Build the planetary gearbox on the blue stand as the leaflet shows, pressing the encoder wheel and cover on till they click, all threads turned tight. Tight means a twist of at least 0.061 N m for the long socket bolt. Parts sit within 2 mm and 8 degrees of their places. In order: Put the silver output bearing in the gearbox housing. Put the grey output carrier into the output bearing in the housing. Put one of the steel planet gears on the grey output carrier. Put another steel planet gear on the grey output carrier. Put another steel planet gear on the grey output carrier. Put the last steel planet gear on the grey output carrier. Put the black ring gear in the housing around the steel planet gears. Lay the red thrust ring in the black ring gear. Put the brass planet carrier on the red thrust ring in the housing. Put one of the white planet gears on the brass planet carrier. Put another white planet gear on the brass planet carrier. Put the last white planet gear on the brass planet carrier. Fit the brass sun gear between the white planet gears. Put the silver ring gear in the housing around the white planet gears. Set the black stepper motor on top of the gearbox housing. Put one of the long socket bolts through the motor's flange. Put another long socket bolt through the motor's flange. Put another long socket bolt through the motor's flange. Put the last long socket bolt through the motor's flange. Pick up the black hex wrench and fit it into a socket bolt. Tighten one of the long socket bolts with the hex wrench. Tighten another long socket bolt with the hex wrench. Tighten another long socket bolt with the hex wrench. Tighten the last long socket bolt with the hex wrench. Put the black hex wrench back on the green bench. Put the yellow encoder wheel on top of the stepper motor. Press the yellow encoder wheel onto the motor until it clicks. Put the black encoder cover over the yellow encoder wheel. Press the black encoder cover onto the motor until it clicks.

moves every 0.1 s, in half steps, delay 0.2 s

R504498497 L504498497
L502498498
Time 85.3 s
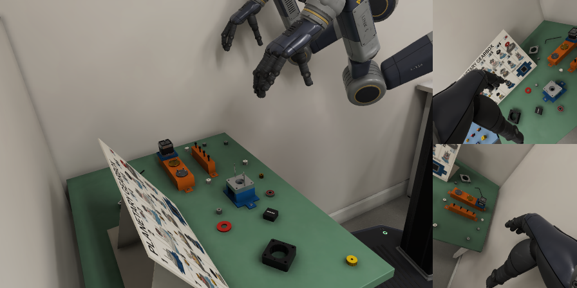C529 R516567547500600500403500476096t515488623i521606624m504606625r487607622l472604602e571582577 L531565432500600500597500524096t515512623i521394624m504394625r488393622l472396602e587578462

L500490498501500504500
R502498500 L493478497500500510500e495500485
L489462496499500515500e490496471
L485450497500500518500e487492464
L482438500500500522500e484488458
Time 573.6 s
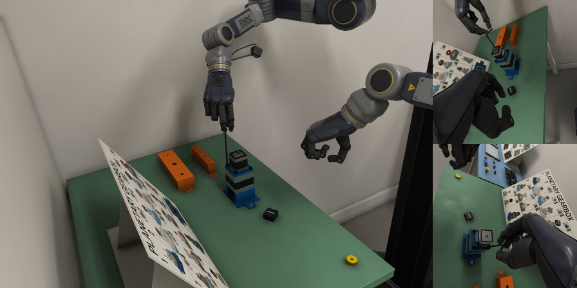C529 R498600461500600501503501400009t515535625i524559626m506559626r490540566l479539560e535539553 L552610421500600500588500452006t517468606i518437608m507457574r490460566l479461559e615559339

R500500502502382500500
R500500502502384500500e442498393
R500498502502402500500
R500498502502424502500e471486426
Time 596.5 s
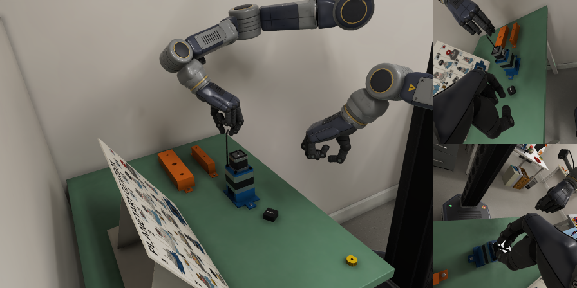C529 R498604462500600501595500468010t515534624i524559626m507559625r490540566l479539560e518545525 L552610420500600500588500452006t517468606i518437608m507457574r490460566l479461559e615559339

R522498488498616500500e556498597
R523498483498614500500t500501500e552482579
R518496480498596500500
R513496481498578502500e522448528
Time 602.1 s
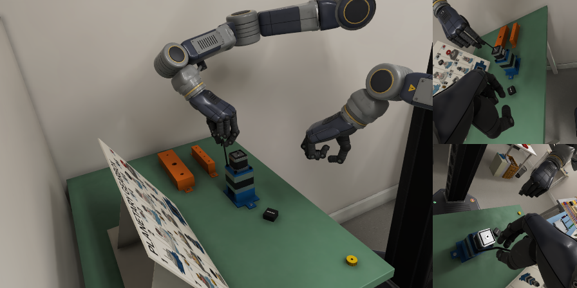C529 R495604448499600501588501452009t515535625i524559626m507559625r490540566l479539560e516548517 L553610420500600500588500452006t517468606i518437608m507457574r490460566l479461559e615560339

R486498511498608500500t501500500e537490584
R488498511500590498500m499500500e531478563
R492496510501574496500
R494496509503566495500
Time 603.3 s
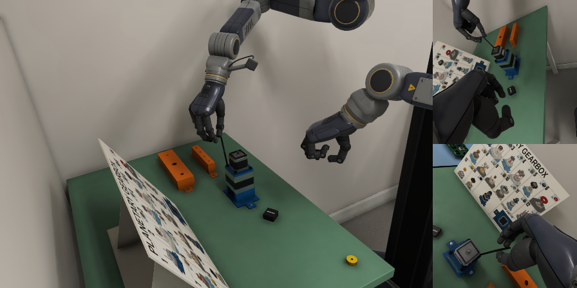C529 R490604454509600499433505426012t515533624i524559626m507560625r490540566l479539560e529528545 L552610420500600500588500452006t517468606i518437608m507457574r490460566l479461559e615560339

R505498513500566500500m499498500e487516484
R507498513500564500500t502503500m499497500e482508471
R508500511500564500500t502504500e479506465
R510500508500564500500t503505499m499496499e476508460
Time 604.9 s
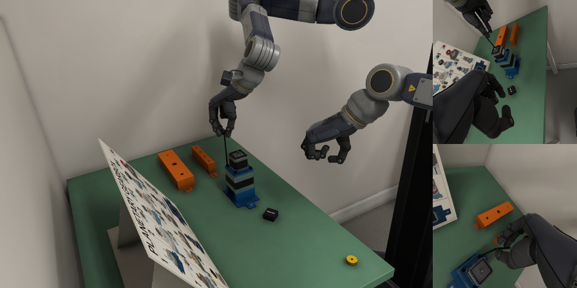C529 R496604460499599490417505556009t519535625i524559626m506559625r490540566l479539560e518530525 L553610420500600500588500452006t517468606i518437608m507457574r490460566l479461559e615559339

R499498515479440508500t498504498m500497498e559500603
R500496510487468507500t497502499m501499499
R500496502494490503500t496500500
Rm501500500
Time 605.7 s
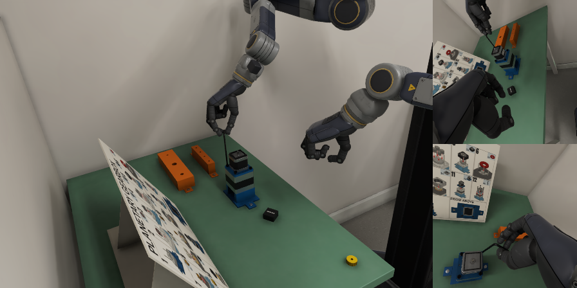C529 R496604461500598479400500502004t516538623i524559626m507556624r490540566l479539560e529529546 L552610420500600500588500452006t517468606i518437608m507457574r490460566l479461559e615560339

Rt500498500m500502501
hold
hold
hold
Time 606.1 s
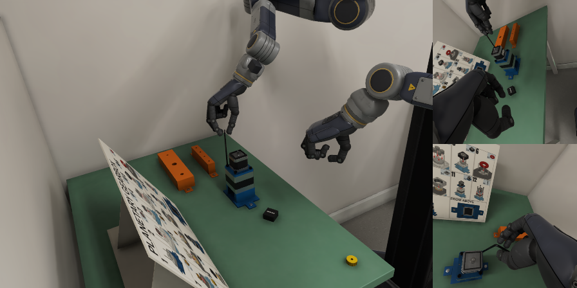C529 R496604461499598479400500502009t515535624i524559626m506559625r490540566l479539560e530529546 L553610420500600500588500452006t517468606i518437608m507457574r490460566l479461559e615560339

R503498504504496501500
R501498506508494500500
R501498504506494501500
hold
hold
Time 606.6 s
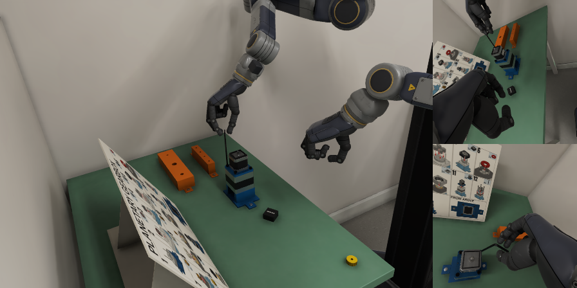C529 R496604462500598482400500500009t515535624i524559626m506559625r490540566l479539560e529528546 L553610421500600500588500452006t517468606i518437608m507457574r490460566l479461559e615560339

Rt500503501i500495500m500497501
Rt500504501i500494500m500496501
Rt500505500i500493499m500495500
Rt500506499i499495499m500494499
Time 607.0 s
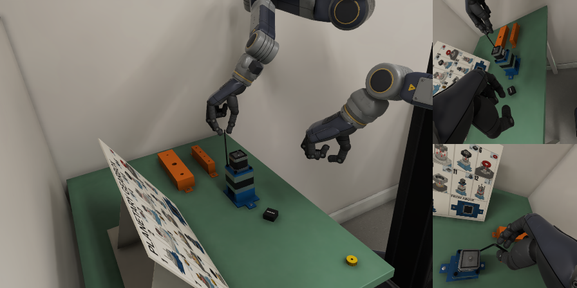C529 R496604462500598483400499498006t515536625i524557626m506558626r490540566l479539560e529528546 L553610420500600500588500452006t517468606i518437608m507457574r490460566l479461559e615560339

Rt501504499i499498499m500498499
R502500502t501505498i499498499r500500498l500500498
Rr500500497
Rl500500497
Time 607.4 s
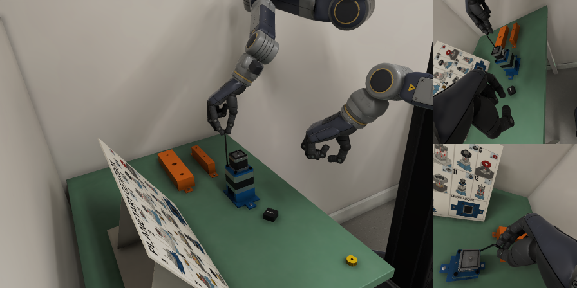C529 R496604462500598483400499499001t515538625i524554626m507554626r490540566l479539560e530528546 L553610420500600500588500452006t517468606i518437608m507457574r490460566l479461559e615560339

Rr500500498
hold
hold
R502496489512500500500t500507498i499496499m500497499r500501498l501501499
R502494479522500500500l501501498
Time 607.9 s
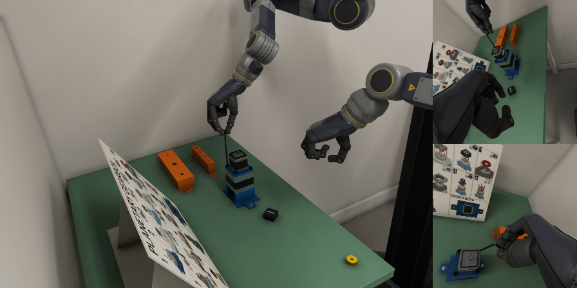C529 R496604463500598482400499499001t515538624i524554626m507555625r490540562l478539556e530528546 L553610420500600500588500452006t517468606i518437608m507457574r490460566l479461559e615560339

R503492473522500500500r500500497
R504492477520500500500t501507498m499497498r500501497l500500498
R502494489515500501500l500500498e484484460
R502494498
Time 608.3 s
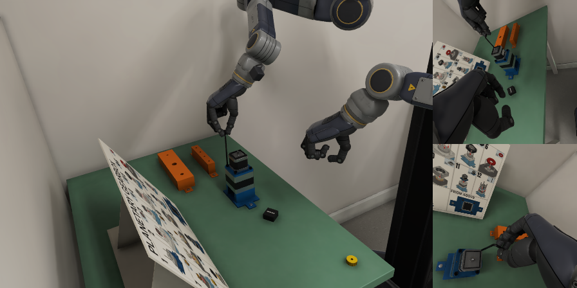C529 R496603459500600496400500499000t514538624i524553626m507554625r490541560l479540554e524525537 L552610420500600500588500452006t517468606i518437608m507457574r490460566l479461559e615560339

R502490502
R502488502e501508504
R502492502e500516508
R502496500e499510504
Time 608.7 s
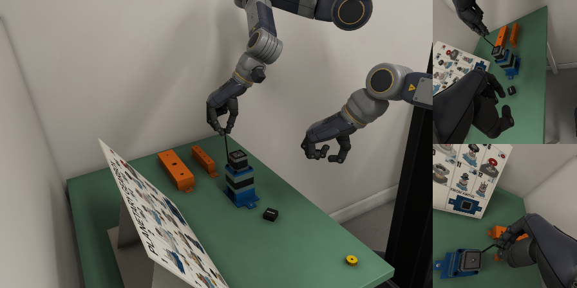C529 R496602458500600501400500499000t514538624i524553626m506554625r490542558l479540553e522523532 L553610420500600500588500452006t517468606i518437608m507457574r490460566l479461559e615560339

Re499498496
hold
hold
R498496492496504501500
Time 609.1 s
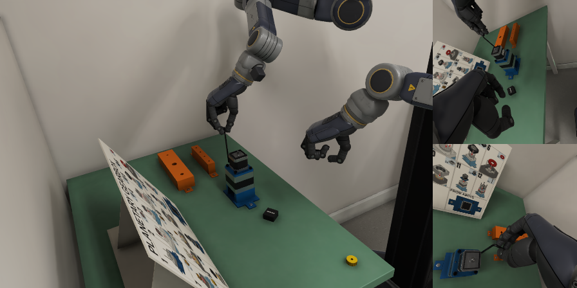C529 R496601458500600501400500499000t514539624i524554626m506554625r490542558l479540553e523524533 L552610420500600500588500452006t517468606i518437608m507457574r490460566l479461559e615560339

R497494482494506501500
R503494473493508504500
R512494469493510504500
R522494469493510504500
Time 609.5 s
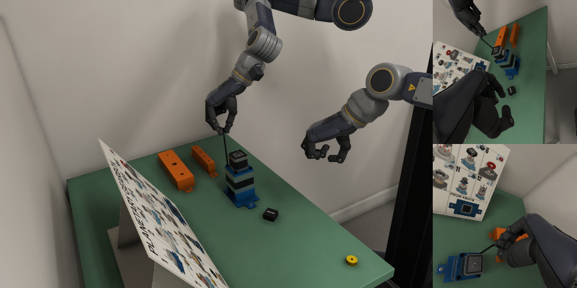C529 R495600455499600498400499502000t514539624i524554626m506554625r490542558l479540553e522525532 L553610421500600500588500452006t517468606i518437608m507457574r490460566l479461559e615560339

R526496475493510504500
R525498483493508504500
R523500491494506501500
R514502497
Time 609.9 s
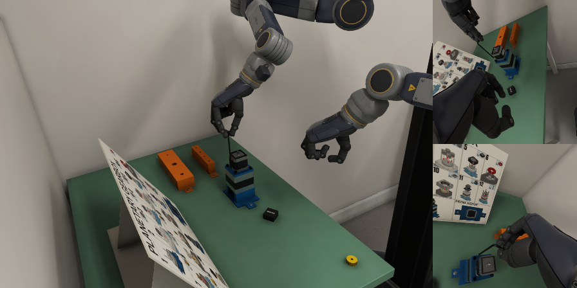C529 R499600449496600492400497509000t514539624i524554626m506554625r490542558l479540553e519527526 L553610420500600500588500452006t517468606i518437608m507457574r490460566l479461559e615560339

R506500499
hold
hold
hold
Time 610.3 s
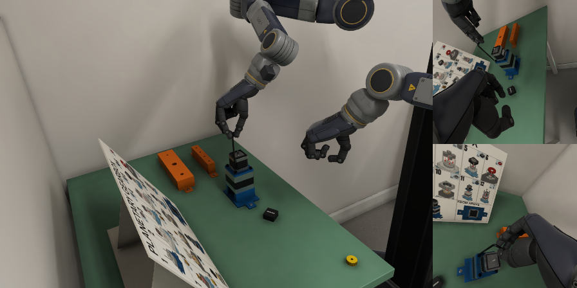C529 R501600448496599491401497511000t514539624i524554626m506554625r490542558l479540553e519529524 L553610420500600500588500452006t517468606i518437608m507457574r490460566l479461559e615560339

R503504504500504502500e498498490
R505510505500508502500e496500489
Ri499496498m500498499r499501499l500501499
hold
hold
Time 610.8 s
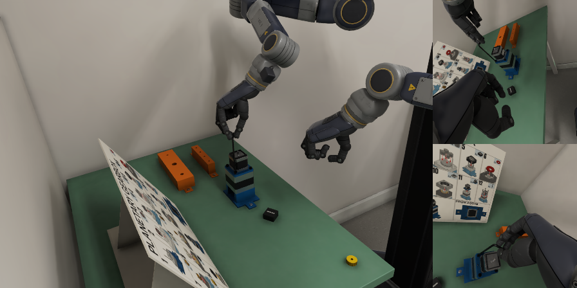C529 R502601449495599491401496514000t514539624i524554626m506554625r490542558l479540553e518528523 L553610420500600500588500452006t517468606i518437608m507457574r490460566l479461559e615560339

hold
hold
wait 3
R502500502506506497500
R502498500509508496500
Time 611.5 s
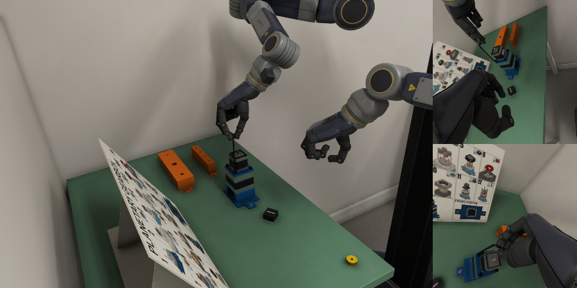C529 R502601449495599491401496515000t514539624i524553625m506555625r489543557l478541552e518529523 L553610420500600500588500452006t517468606i518437608m507457574r490460566l479461559e615560339

R502498498507506496500
hold
hold
hold
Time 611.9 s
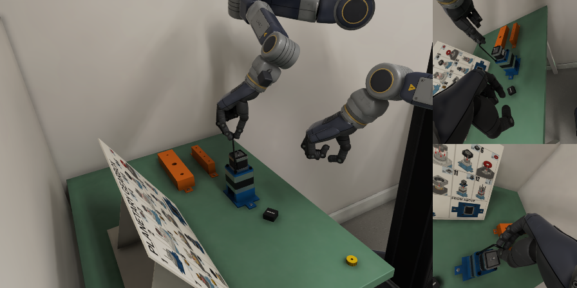C529 R502601449497600496402498519000t514539624i524553625m506555625r489543557l478541552e517528520 L553610420500600500588500452006t517468606i518437608m507457574r490460566l479461559e615559339

hold
hold
hold
R502502502
hold
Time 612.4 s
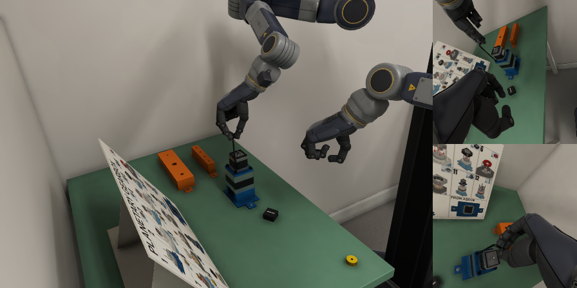C529 R502601449497600496402498519000t514539624i524553625m506555625r489543557l478541552e517528520 L553610420500600500588500452006t517468606i518437608m507457574r490460566l479461559e615559339

hold
R502500500
hold
hold
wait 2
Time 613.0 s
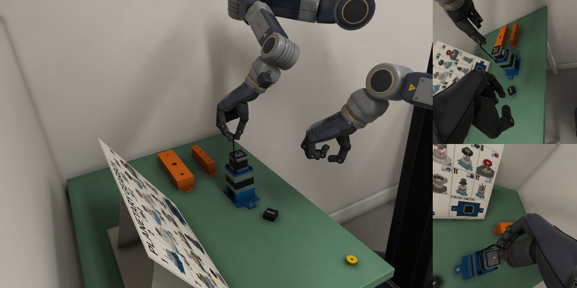C529 R502602449497600496402498519000t514539624i524553625m506555625r489543557l478541552e517529519 L553610420500600500588500452006t517468606i518437608m507457574r490460566l479461559e615559339

R498498502500482500500
R496498503500470500500
R500498502498494500500
R506500501498524500500e493504473
R510500498500540500500
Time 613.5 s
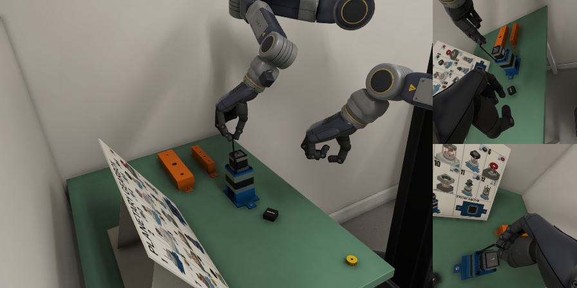C529 R501602449498600496400498508000t514539624i524553625m506555625r489543557l478541552e518528523 L553610420500600500588500452006t517468606i518437608m507457574r490460566l479461559e615560339

R510498498500536502500
R504498499500506502500
R498500502500478500500
R497500505500478500500
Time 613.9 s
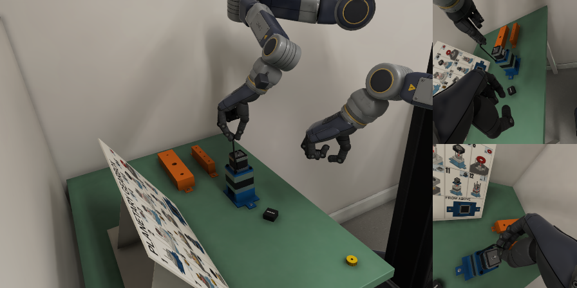C529 R502602449496600496405498530000t514539624i524553625m506555625r489543557l478541552e516530516 L553610420500600500588500452006t517468606i518437608m507457574r490460566l479461559e615560339

hold
hold
hold
hold
